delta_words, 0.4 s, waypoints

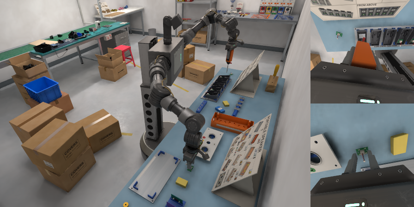R 142 895 679, 0 100 0, -55 0 -83, 32. L 622 687 1650, 0 100 0, -75 0 -66, 42. Base. Camera 931, -3 57 82, 100 6 0

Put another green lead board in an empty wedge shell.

R down 16 tipaway 0 L up 1 close 10 B500500500
